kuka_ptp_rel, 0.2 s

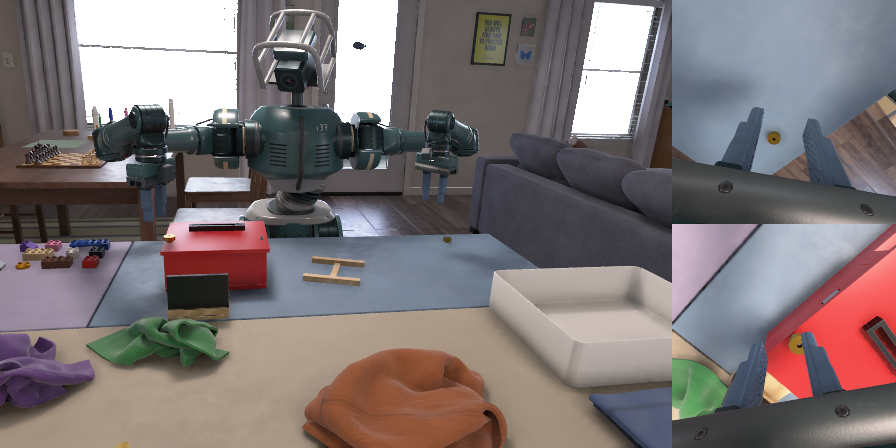R joints 90 63 -72 95 -88 108 150, 458 -364 171, -1 0 -100, -88 48 1, 33. L joints 111 91 -91 132 -76 105 -13, 289 358 162, 1 0 -100, -82 -57 0, 39. Torso joints 266. Base. Camera 1606 -183 507, -94 19 -30, 18 98 4

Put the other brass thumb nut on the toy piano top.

R: PTP_REL {A1 0.20, A2 -0.34, A3 0.14, A4 -0.15, A5 0.05, A6 0.32, A7 -1.78}
L: PTP_REL {A1 -2.28, A2 4.15, A3 0.05, A4 1.42, A5 -2.40, A6 -1.01, A7 13.46}
